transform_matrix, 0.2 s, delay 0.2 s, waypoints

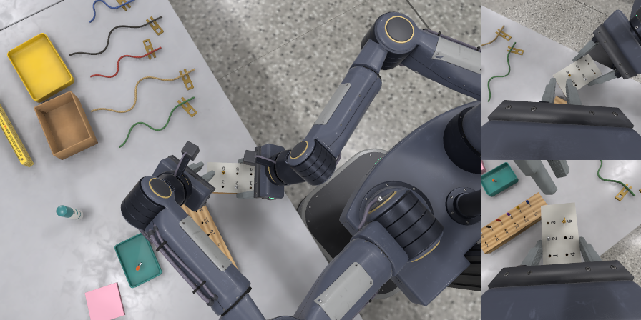R 349 363 77, 39 43 -82, 74 -67 0, 69. L 404 427 143, 12 -52 -85, -98 -21 0, 20. Camera 207 480 999, 19 -15 -97, -64 -77 -1
right matrix: 0.545 0.744 0.387 0.349 0.609 -0.668 0.428 0.363 0.577 0.002 -0.817 0.077; gripper: 0.069
left matrix: 0.177 -0.977 0.116 0.404 -0.828 -0.211 -0.519 0.427 0.531 -0.004 -0.847 0.143; gripper: 0.020

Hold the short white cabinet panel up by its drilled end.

right matrix: 0.345 0.906 0.244 0.371 0.743 -0.423 0.519 0.358 0.574 0.002 -0.819 0.082; gripper: 0.056
left matrix: 0.177 -0.977 0.116 0.407 -0.828 -0.211 -0.520 0.417 0.532 -0.004 -0.847 0.139
